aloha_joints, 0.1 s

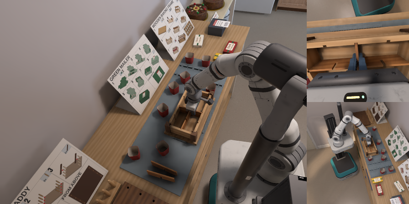R joints -56 25 121 0 34 -21, 305 368 62, 0 0 -100, -97 23 0, 5. Torso joints 512. Base. Camera -346 291 1033, 56 26 -79, 23 -96 -15
[-0.984, 0.434, 2.109, 0.004, 0.599, -0.362, 0.05, 0.512, 0.000, 0.000, 0.000]

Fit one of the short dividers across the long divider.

[-0.983, 0.434, 2.109, 0.004, 0.598, -0.363, 0.00, 0.512, 0.000, 0.000, 0.000]
